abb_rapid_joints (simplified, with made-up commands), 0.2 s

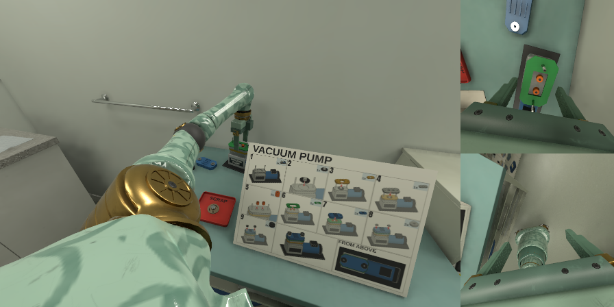R joints 119 39 -105 112 -107 100 -141, 448 -157 1022, 0 0 -100, 0 -100 0, 110. L joints 55 70 -19 57 110 -133 -29, 422 678 971, 0 1 -100, 79 61 1, 78. Torso joints 298. Base. Head 67 33. Camera 117 82 1353, 33 77 -55, 92 -39 0
T_ROB_R: MoveAbsJ [119.0,39.0,-104.7,111.5,-106.7,99.8,-141.1], v10, fine, tool0;
T_ROB_R: g_MoveTo 110.0;
T_ROB_L: MoveAbsJ [55.4,69.7,-19.1,56.9,110.1,-133.2,-28.9], v10, fine, tool0;
T_ROB_L: g_MoveTo 77.6;
Set_torso [297.6];
Set_base [0.0,0.0,0.0];
Set_head [67.0,33.2];

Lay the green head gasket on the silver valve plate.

T_ROB_L: MoveAbsJ [55.6,69.6,-19.1,56.6,110.0,-133.3,-29.2], v10, fine, tool0;
T_ROB_L: g_MoveTo 78.5;
Set_base [0.0,0.1,0.0];
